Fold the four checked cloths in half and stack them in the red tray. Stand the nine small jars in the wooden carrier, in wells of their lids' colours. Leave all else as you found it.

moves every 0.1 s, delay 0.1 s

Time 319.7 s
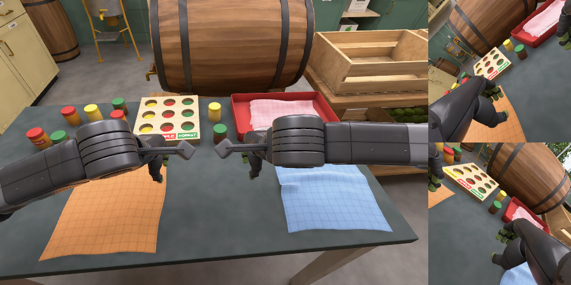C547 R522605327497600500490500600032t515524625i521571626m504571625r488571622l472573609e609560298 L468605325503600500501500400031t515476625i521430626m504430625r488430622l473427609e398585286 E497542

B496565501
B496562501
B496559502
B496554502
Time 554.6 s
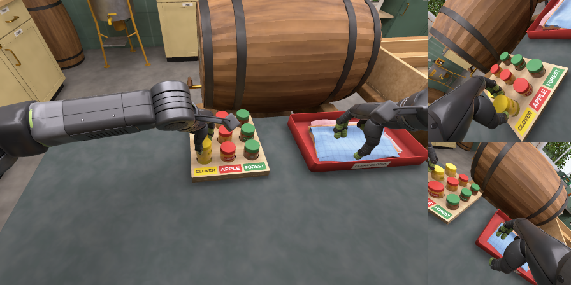C547 R579592334500600500486500599051t514513624i524579625m507580625r490541566l478540559e634555251 L493607348500600500471500404037t515479624i524428626m507427625r490457556l478458551e409558301 E497542

hold
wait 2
L500500498
L500501498
L500502498
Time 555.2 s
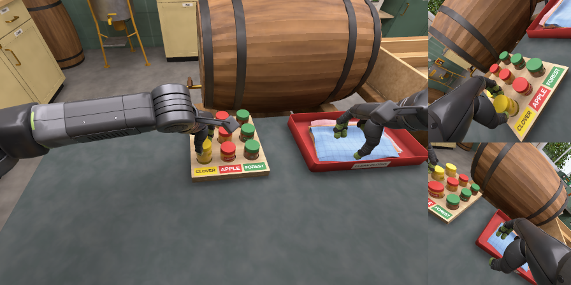C547 R579592334500600500486500599051t514513624i524579625m507580625r490541566l478540559e634555251 L493608348500600500471500404037t515479624i524428626m507427625r490457556l478458551e409559301 E497542

L500501498
L500502498
L499502499
L499503499
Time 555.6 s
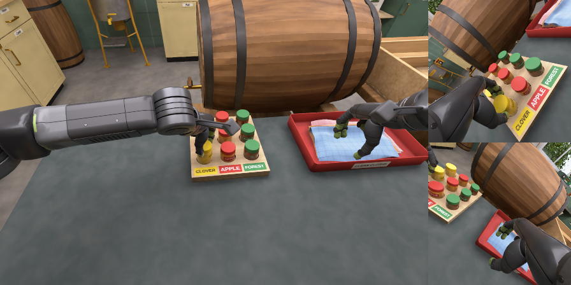C547 R579592334500600500486500599051t514513624i524579625m507580625r490541566l478540559e634555251 L493609347500600500471500404037t515479624i524428626m507427625r490457556l478458551e409560301 E497542

L499504499
L499505499
L499504499
L499503499
